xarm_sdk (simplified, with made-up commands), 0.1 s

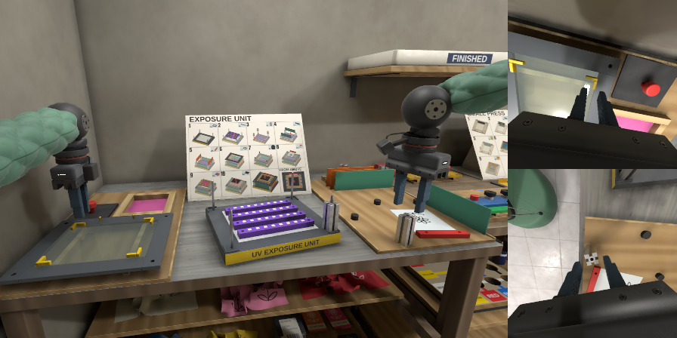R 493 -445 109, 1 0 -100, 99 -12 1, 40. L 948 162 74, 0 1 -100, 91 -41 0, 20. Base. Camera 213 160 353, 80 -54 -28, -56 -83 0
right.set_servo_cartesian([492.8, -445.4, 108.6, 179.7, -0.2, 83.2])
right.set_gripper_position(306)
left.set_servo_cartesian([948.2, 162.5, 74.2, -179.9, -0.5, 65.7])
left.set_gripper_position(156)
base.move(0.0, 0.0, 0.0)

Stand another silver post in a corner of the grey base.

right.set_servo_cartesian([492.9, -446.8, 98.8, 179.8, -0.1, 83.1])
left.set_servo_cartesian([948.9, 162.3, 73.4, -179.9, -0.5, 65.7])
base.move(0.0, -0.1, 0.0)
